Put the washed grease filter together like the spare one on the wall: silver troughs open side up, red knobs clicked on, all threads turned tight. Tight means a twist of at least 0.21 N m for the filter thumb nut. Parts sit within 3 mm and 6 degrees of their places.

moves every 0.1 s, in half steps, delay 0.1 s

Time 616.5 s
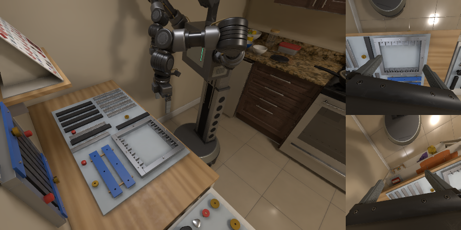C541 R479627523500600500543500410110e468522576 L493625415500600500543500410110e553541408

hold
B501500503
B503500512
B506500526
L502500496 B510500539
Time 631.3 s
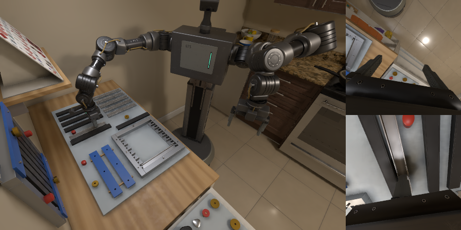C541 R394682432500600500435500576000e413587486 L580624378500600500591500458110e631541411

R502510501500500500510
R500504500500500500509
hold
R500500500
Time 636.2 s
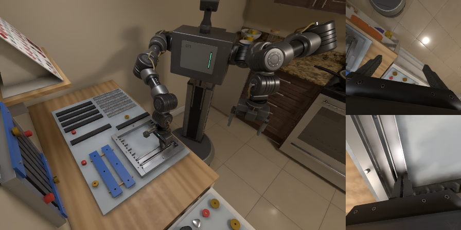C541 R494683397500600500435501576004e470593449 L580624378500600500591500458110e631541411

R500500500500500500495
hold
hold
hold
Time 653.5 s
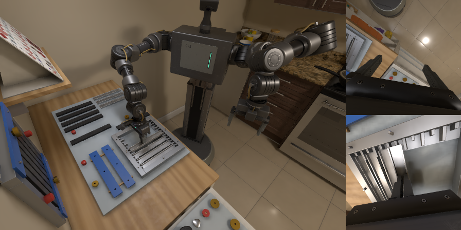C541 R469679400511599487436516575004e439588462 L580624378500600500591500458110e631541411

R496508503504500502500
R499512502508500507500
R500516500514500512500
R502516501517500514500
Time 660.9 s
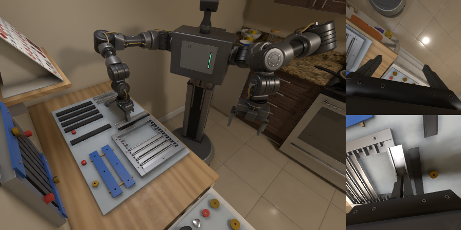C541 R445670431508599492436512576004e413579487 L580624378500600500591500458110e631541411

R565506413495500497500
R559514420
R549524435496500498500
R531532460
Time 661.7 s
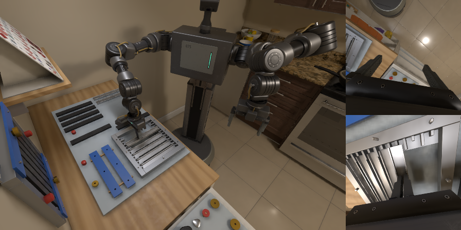C541 R463677407511599488436516575004e431587468 L580625378500600500591500458110e631541411

hold
R500500500
R498504499
R497508501
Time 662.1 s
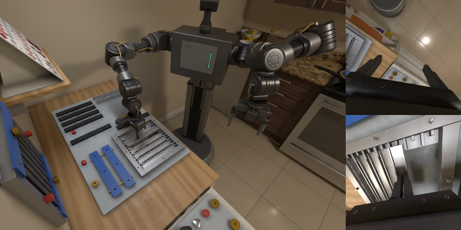C541 R463677407511599488436516575004e431587468 L580624378500600500591500458110e631541411

R498510504
R498508504
R498508504501500503500
R499510502506500506500
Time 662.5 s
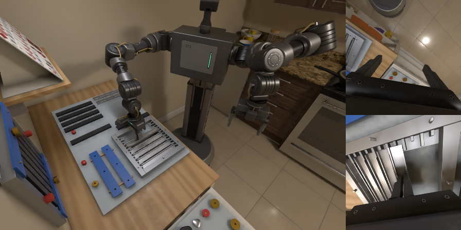C541 R462679408511599488436516575004e430588468 L580624378500600500591500458110e631541411

R502512501510500510500
R500516500516500513500
R500516500514500512500
R500512500511500508500
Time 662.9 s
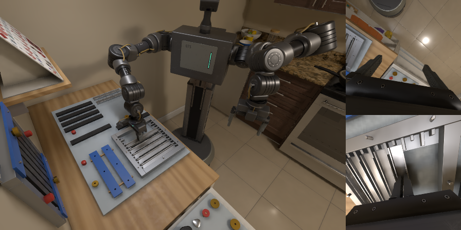C541 R462682408505600494435508576004e436589463 L580625378500600500591500458110e631541411

R500506500506500506500
hold
hold
hold
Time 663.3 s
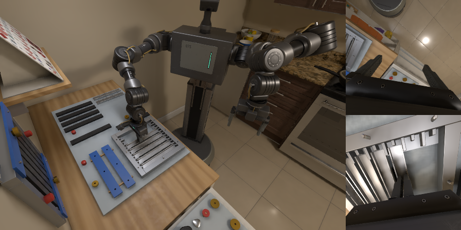C541 R462683408500600500435501576004e442589460 L580624378500600500591500458110e631541411

R500500500500500500495
hold
hold
hold
R500500500
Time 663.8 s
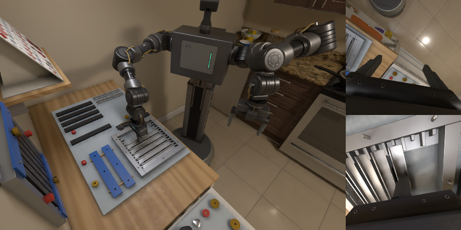C541 R462683408500600500435500576000e442589460 L580625378500600500591500458110e631541411

hold
R500490500
R500472500
R493456508
R484450521
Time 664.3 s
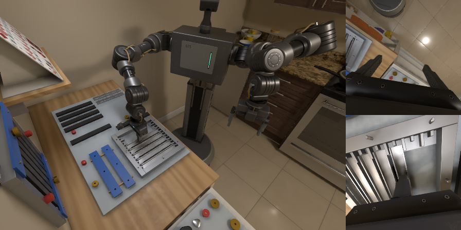C541 R462680407500600500435501576000e442588460 L580625378500600500591500458110e631541411

R467456544e451460535
R450468566
R435480586
R432490593
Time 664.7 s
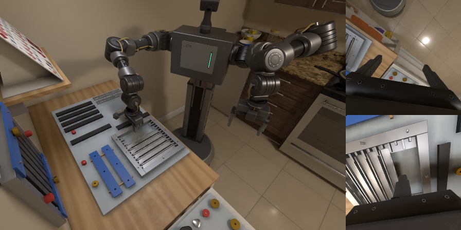C541 R455672417500600499435501576000e432580467 L580625378500600500591500458110e631541411

R429496593
R431500594
R431500594502500501500
R431500594e439492592
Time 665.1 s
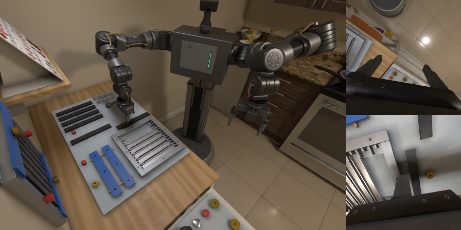C541 R441671436500600499435501576000e415579484 L580624378500600500591500458110e631541411

R431500594e448490592
R431500594
R429498593
R429500593
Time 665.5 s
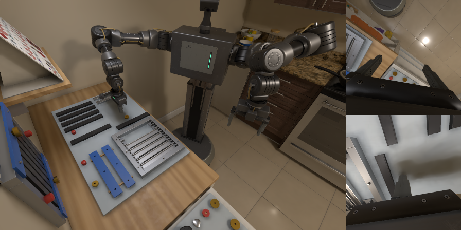C541 R426671455500600499435500576000e404578503 L580624378500600500591500458110e631541411

R431500594
R431500594
R432500593
R432500593e488508607
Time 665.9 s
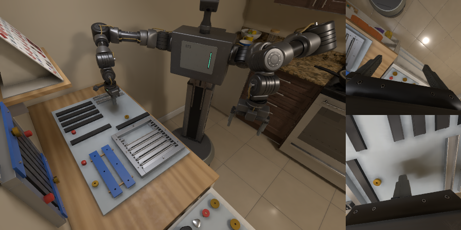C541 R412671474500600500435500576000e396580526 L580624378500600500591500458110e631541411

R431502594
R430502592
R435510587
R444518574
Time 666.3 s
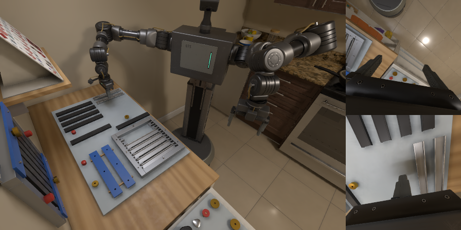C541 R398672493500600500435500576000e395583548 L580625378500600500591500458110e631541411

R459526555
R477532531
R492528511
hold
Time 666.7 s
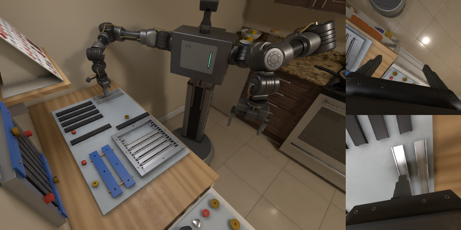C541 R391677503500600500435500576000e396587559 L580624378500600500591500458110e631541411

hold
hold
hold
R500510500
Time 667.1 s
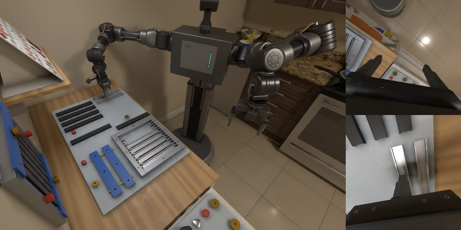C541 R391678503500600500435500576000e396588559 L580624378500600500591500458110e631541411

R500522500
R500528500
R500524500
R500518500
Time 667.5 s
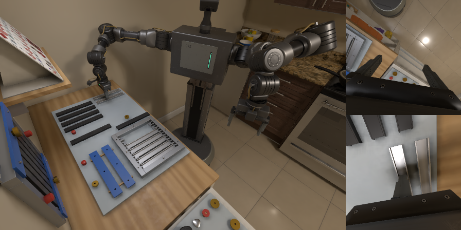C541 R390682503500600500435500576000e396588558 L580624378500600500591500458110e631541411

R499510502500500500510
R500504500500500500509
hold
hold
